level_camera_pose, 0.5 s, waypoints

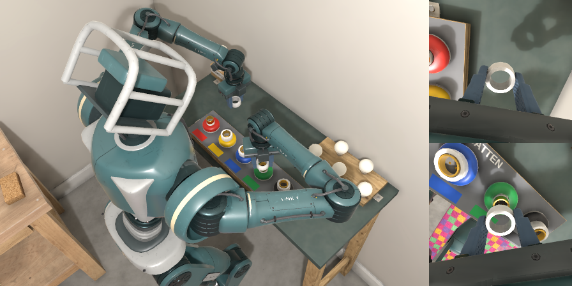R 34 1091 694, 1 100 -1, 100 -1 6, 40. L -45 1116 987, -4 100 6, 80 0 60, 39. Base. Camera 1195, -9 81 58, 99 11 0
R508773423501600499600499506040 L489779497496600506580500560039 B500500500

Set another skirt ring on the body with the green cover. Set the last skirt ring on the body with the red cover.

R509773424500600499600500505030 L479775491493600500489499599031
